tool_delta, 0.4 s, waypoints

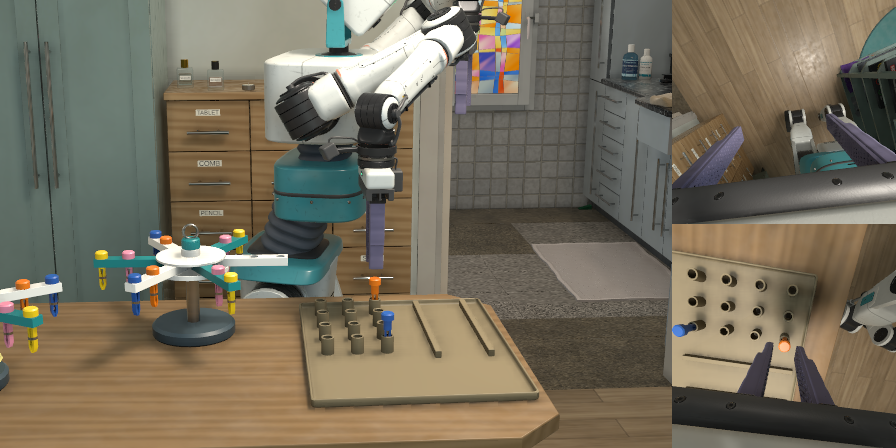R 66 513 1714, -1 100 -1, -8 1 100, 34. L 289 328 2317, 0 100 0, -20 0 -98, 128. Base. Camera 620, 0 25 97, 100 0 0

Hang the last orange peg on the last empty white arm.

R499500533500500500500 L500500500 B500500500
